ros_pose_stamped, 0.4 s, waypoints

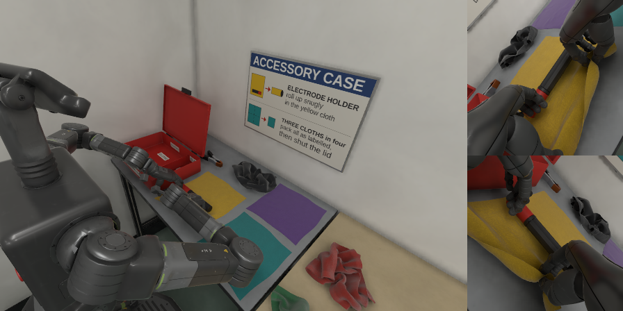R 388 5 822, 0 0 -100, 96 28 0, 0, tips 14 47 121, 22 53 125, 4 56 125, -13 51 122, -28 52 109. L 392 161 842, 0 0 -100, -88 47 0, 70, tips 15 -4 124, 21 -89 125, 3 -89 125, -13 -90 122, -27 -89 109. Base. Camera -5 -537 1559, 64 54 -55, 67 -74 5
right_pose: {position: {x: 0.3882, y: 0.0049, z: 0.8221}, orientation: {x: 0.598, y: 0.801, z: 0.002, w: 0.001}}
right_gripper: {position: 0.0000}
right_thumb: {thumb_x: 0.0141, thumb_y: 0.0474, thumb_z: 0.1208}
right_index: {index_x: 0.0225, index_y: 0.0529, index_z: 0.1246}
right_middle: {middle_x: 0.0045, middle_y: 0.0565, middle_z: 0.1248}
right_ring: {ring_x: -0.0128, ring_y: 0.0505, ring_z: 0.1217}
right_little: {little_x: -0.0277, little_y: 0.0525, little_z: 0.1093}
left_pose: {position: {x: 0.3920, y: 0.1605, z: 0.8422}, orientation: {x: 0.514, y: -0.858, z: -0.002, w: 0.001}}
left_gripper: {position: 0.0702}
left_thumb: {thumb_x: 0.0149, thumb_y: -0.0041, thumb_z: 0.1242}
left_index: {index_x: 0.0209, index_y: -0.0893, index_z: 0.1251}
left_middle: {middle_x: 0.0035, middle_y: -0.0893, middle_z: 0.1253}
left_ring: {ring_x: -0.0127, ring_y: -0.0901, ring_z: 0.1218}
left_little: {little_x: -0.0273, little_y: -0.0891, little_z: 0.1092}
base: {forward: 0.0000, left: 0.0000, turn_left: 0.000}

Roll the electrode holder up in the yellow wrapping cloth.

right_pose: {position: {x: 0.3900, y: 0.0052, z: 0.8358}, orientation: {x: 0.598, y: 0.801, z: 0.003, w: 0.001}}
right_thumb: {thumb_x: 0.0197, thumb_y: 0.0743, thumb_z: 0.1047}
right_index: {index_x: 0.0194, index_y: 0.0355, index_z: 0.1163}
right_middle: {middle_x: 0.0043, middle_y: 0.0463, middle_z: 0.1202}
right_ring: {ring_x: -0.0128, ring_y: 0.0513, ring_z: 0.1218}
right_little: {little_x: -0.0274, little_y: 0.0531, little_z: 0.1093}
left_pose: {position: {x: 0.3850, y: 0.1624, z: 0.8544}, orientation: {x: 0.503, y: -0.864, z: -0.001, w: 0.001}}
left_gripper: {position: 0.0700}
left_thumb: {thumb_x: 0.0146, thumb_y: -0.0037, thumb_z: 0.1242}
left_index: {index_x: 0.0209, index_y: -0.0894, index_z: 0.1251}
left_middle: {middle_x: 0.0035, middle_y: -0.0894, middle_z: 0.1252}
left_ring: {ring_x: -0.0127, ring_y: -0.0895, ring_z: 0.1217}
left_little: {little_x: -0.0281, little_y: -0.0909, little_z: 0.1086}
base: {forward: 0.0001, left: 0.0000, turn_left: 0.000}
